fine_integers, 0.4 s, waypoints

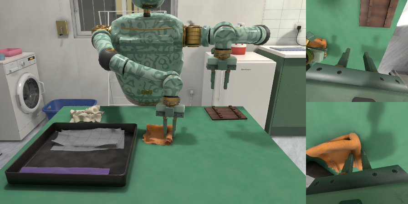R 502 125 16, 23 -2 -97, 10 99 0, 23. L 401 328 192, 0 0 -100, 5 100 0, 41. Base. Camera 1358 122 479, -93 -7 -36, -7 100 -1
50184,12540,1616,1494,29000,-173,2282,40095,32778,19151,811,31370,32,4087,0,0,0

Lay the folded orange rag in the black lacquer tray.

50041,11728,1416,1491,28982,-134,1136,40147,32752,19210,801,31417,-25,4087,-15,0,0
